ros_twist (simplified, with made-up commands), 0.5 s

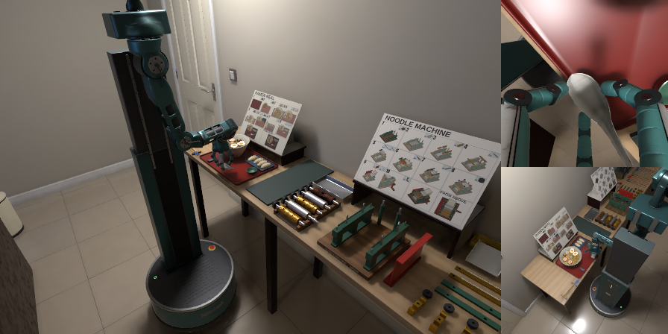R 10 295 63, 3 0 -100, 90 44 3, 48, tips 0 -32 152, 29 17 152, -27 16 152. Base. Camera 1233 -346 836, -72 48 -50, 58 81 -5

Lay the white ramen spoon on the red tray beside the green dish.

twist: {linear: {x: -0.027, y: 0.129, z: -0.053}, angular: {x: 0.00, y: 0.00, z: 0.00}}
gripper: {position: 0.033}
thumb: {thumb_x: 0.000, thumb_y: 0.000, thumb_z: 0.000}
index: {index_x: 0.000, index_y: 0.000, index_z: 0.000}
middle: {middle_x: 0.000, middle_y: 0.000, middle_z: 0.000}
cmd_vel: {linear: {x: 0.000, y: 0.000}, angular: {z: 0.000}}
